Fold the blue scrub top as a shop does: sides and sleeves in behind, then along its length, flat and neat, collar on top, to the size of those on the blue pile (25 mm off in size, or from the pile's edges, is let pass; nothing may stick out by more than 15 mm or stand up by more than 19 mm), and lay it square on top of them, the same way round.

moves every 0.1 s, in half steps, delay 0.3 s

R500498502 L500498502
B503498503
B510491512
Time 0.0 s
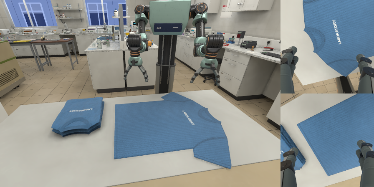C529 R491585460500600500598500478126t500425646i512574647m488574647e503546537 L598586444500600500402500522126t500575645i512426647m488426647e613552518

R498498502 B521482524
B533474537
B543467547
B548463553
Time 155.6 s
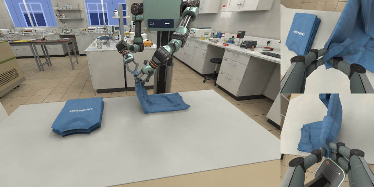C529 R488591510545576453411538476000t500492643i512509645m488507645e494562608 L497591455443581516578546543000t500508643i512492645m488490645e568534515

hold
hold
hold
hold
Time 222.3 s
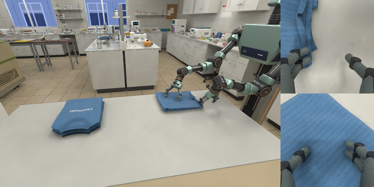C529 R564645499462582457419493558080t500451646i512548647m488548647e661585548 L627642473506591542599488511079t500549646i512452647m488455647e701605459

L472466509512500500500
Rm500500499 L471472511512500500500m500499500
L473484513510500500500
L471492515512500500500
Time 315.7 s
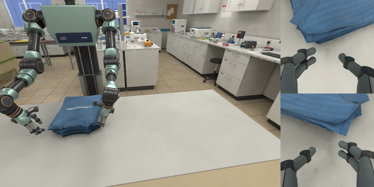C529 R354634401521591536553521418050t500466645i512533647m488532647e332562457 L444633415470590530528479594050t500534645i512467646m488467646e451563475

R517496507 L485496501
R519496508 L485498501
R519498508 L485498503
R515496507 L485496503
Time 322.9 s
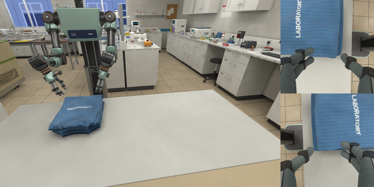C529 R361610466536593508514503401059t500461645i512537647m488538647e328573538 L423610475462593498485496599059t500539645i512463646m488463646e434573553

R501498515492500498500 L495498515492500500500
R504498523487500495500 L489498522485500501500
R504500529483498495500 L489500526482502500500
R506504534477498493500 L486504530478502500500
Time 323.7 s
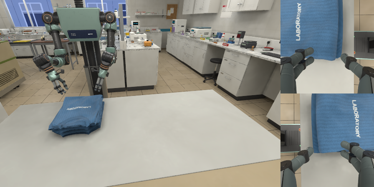C529 R362611471540591495515488402059t500461645i512537647m488538647e328577549 L420611479462591484486511598059t500539645i512463646m488463646e431577563

R506518524471498490500 L490518520469502500500
R504522519471498492500 L490522518469502500500
R505524517471498492500 L491524515469502502500
R504526513471498490500 L493526513469502502500
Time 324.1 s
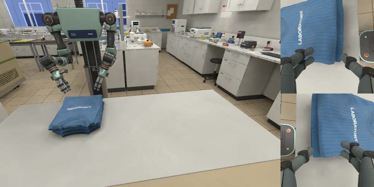C529 R363613476546586479515470406059t500461645i512537647m488538647e328579565 L418613484461586468488530595059t500539645i512463646m488463646e427579579

R504528511471498490500 L494528509469502500500
R503532507471498490500 L495532505469502500500
R502534502473498491500 L498534502471502500500
R500534500475500493500 L500534500473502501500
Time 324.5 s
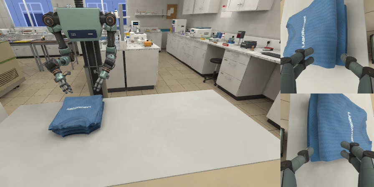C529 R365618479552576462514448416059t500461645i512537647m488538647e326578579 L416619486460576449489552585059t500539645i512463646m488463646e426579593

R500528498479500494500 L500528498478500500500
R500522498485500495500 L500522498484500501500
R498514498489500496500 L500514498490500500500
L500506500494500501500
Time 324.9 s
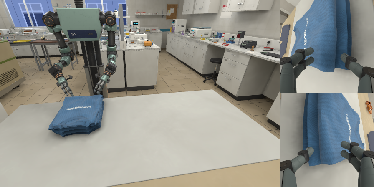C529 R365625479557565449511433427059t500461645i512537647m488538647e322577586 L416625486459565435490567573059t500539645i512463646m488463646e427577601

hold
hold
Lt500502500
Lt500503500
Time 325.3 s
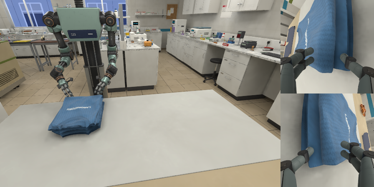C529 R365628478558560445509428431059t500461645i512537647m488538647e321577588 L416628486459560431490572569058t500538645i512463646m488463646e428577603

hold
hold
hold
Lt500502501
hold
Lt500502501
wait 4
Rt500501500i500499500m500499500 L500498500i500501500m500501500
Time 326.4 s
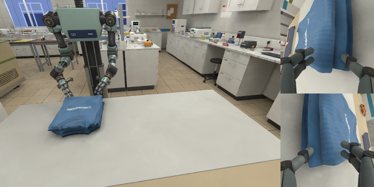C529 R365628478558560445509428431059t500461645i512537647m488538647e321577588 L416628486459560431490572569061t500540646i512463646m488463646e428577603

R500496500t500502500i500498500m500498500 L500496498t500498499
R500494498t500506500i500495500m500495500 L500494498t500493499i500505500m500505500
R501494496496500499500t500502500i500498500m500498500 L501494496496500499500t500487498i500509499m500509499
R501498496492500500500t500508499i500494499m500494499 L501498496494500499500t500487498i500510499m500510499
R501502496492500500500t500502500i500498500m500498500 L501500496492500498500t500486497i500512498m500512498
R501502496492500498500t500507499i500495499m500495499 L501500494490500498500t500502501i500499501m500499501
R501500496490500498500t500501500i500499500m500499500 L501502496490500498500i500497501m500497501
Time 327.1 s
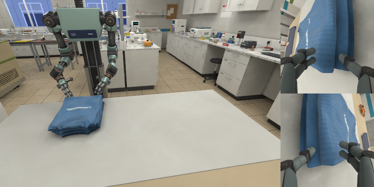C529 R365627478558559444509427432053t500465645i512534647m488535647e321577587 L416627485459559430490573568046t500532645i512468646m488468646e428577603

R499502496490500498500t500506500i500496500m500496500 L501502496490500498500t500505502i500497501m500497501
R501502496492500498500t500501501i500498501m500498501 L500502498492500498500
R500502498494500499500t500503500i500498500m500498500 L500502498494500499500t500497500i500504500m500503500
R500502498494500501500t500508498i500493499m500493499 L500502498496500499500t500498500i500502500m500502500
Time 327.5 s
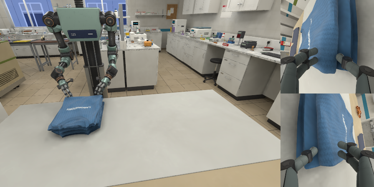C529 R365628476559555441509423437044t500470645i512531646m488531646e321577588 L416628483460555427491577563042t500530645i512471646m488471646e428577603

Rt500504500i500495500m500495500 L500502498496500499500t500493498i500505499m500505499
R500502500496500499500t500503501 L500502500496500501500t500496500i500504500m500504500
R500500500496500499500t500502502i500497501m500497501 L500502502494500499500t500496501
R500500500496500499500t500504500i500496500m500496500 Lt500498501i500503501m500503501
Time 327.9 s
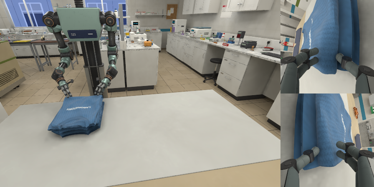C529 R365628475559552438509420440033t500476644i512526646m488526646e320577587 L416628483460553425492580560038t500528645i512473646m488473646e428577603

R500500502496500499500t500505500i500495500m500495500 L498500502496500499500t500496501i500504501m500507501
R500500502496500499500t500506500i500495500m500495500 Lt500495500i500504500m500504500
R500500502i500495500m500495500 L500500502498500500500t500495500i500505500m500505500
R500500502t500505500i500495500m500495500 L500500502498500500500t500495500i500506500m500505500
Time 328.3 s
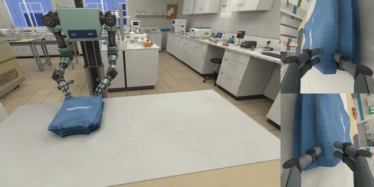C529 R366629475559551437508419442026t500479645i512522647m488522647e320577587 L416629482461551423492581558029t500523645i512477647m488477646e428577603

R499500504t500505500i500495500m500495500 Lt500495500m500505500
R499500504498500500500i500495500m500495500 L499500504t500495500i500505500m500505500
R499500504i500495500m500495500 Lt500497500
Rt500506498i500496499m500495499 Lt500493497i500506498m500506498
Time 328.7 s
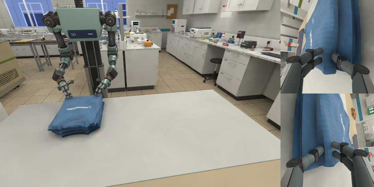C529 R365629475559550437508418443015t500485646i512516647m488517647e320577588 L416629482461549423492582556017t500517646i512483647m488483647e428577603

Rt500512495i500491497m500491497 Lt500486494i500511496m500511496
Rt500517492i500488494m500487494 Lt500483492i500514494m500514494
Rt500516492i500487494m500487494
hold
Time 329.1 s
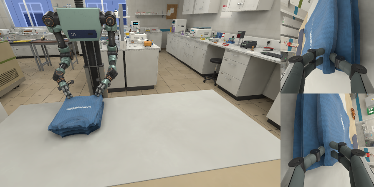C529 R365629476559549436508417444007t500488645i512513647m488514647e320577588 L416629483461549422492582556009t500513645i512487646m488487646e428577603

Lm500512495
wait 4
R500498502498500500500 L500498502498500500500
R499494504496500499500 L501496504496500499500
R499492506494500499500 L501492506492500500500
R499488506492500498500 L500488508490500500500
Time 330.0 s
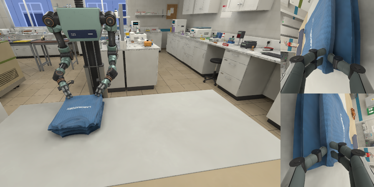C529 R365629476559549436508417444004t500491644i512512647m488513646e320577588 L416629483461549422492582556002t500508643i512490646m488489646e428577603

R500490508490500498500 L498488508490500498500
R500490510488500498500 L498488508490500498500
R500490512488500498500 L498490512488500498500
R498490512488500500500 L497492514488500498500
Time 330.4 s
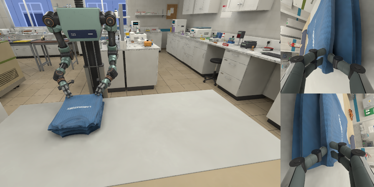C529 R365628476560546434507415448004t500491644i512513647m488513646e320577589 L416628483461545420492585552002t500508643i512490646m488489646e428577605

R498492512488500500500 L497494514488500500500
R497494514488500498500 L497494514490500500500
R497498516490500498500 L499496514490500498500
R497498514490500498500 L499496514490500498500
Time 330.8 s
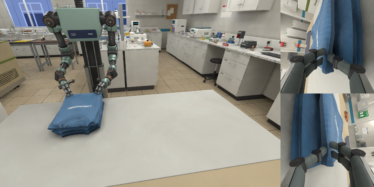C529 R365626478560540431507411455004t500492644i512513647m488513646e320576592 L416626485461539417494589545002t500508643i512490646m488489646e427576608

R498498510492500498500 L500498512492500498500
R498498508494500499500 L500498508494500499500
L499498504
hold
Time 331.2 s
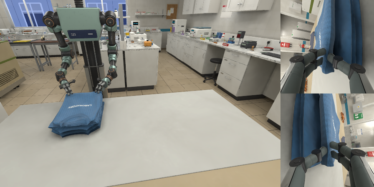C529 R365626480561534428505408461004t500492644i512513647m488513646e319575595 L415625488462534414495592539002t500508643i512490646m488489646e427575610

R500498502
hold
hold
hold
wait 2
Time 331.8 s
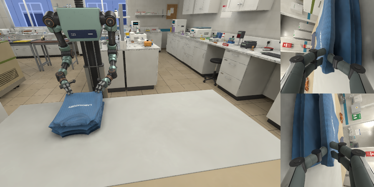C529 R365625481561532427505407463004t500492644i512513647m488513646e319575596 L415625488462533414495593537002t500508643i512490646m488489646e427575611

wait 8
R499498504 L499498504
R499498506
R498496510 L499496506
R498496510 L500496508
R500496512 L500496508
R500496512 L498496508
R498496510 L499496506
